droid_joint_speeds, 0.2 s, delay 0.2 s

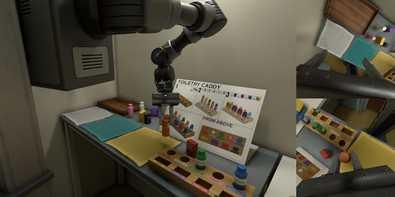R joints 95 22 -129 116 -69 15 150, 334 -261 932, -44 -24 -87, -48 88 0, 31. L joints 117 35 -116 107 -75 18 159, 513 274 1113, 0 0 -100, 0 -100 0, 110. Torso joints 826. Camera -291 -528 1219, 84 47 -27, 49 -87 -1

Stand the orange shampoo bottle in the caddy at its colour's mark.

[-0.17, 0.30, -0.04, 0.09, 0.06, -0.21, 0.16, 0.74, -0.01, 0.01, -0.01, -0.03, 0.00, 0.00, -0.04, 0.00, -0.001]
